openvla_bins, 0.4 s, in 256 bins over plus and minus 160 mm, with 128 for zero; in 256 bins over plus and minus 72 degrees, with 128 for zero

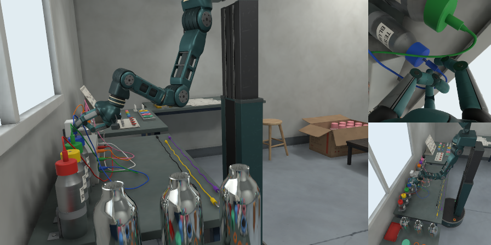R -369 26 1037, -84 53 -12, -49 -83 -28, 29, tips 0 29 105, 17 10 152, -17 10 152. Base. Camera 447, -5 -98 -20

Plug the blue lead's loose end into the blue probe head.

127 121 127 128 128 128 47 128 128 128 128 128 128 128 128 128 128 128 128
